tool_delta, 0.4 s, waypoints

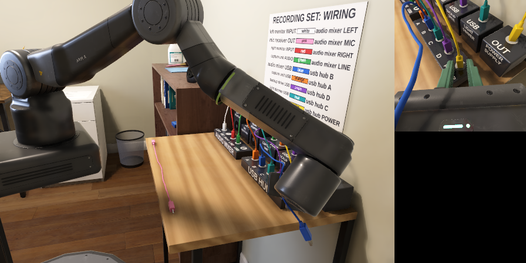R 225 344 565, 23 52 82, 96 0 -27, 23. Base. Camera 1153, 0 34 94, 100 0 0

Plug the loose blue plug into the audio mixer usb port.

R503495483498499502500 B500500500
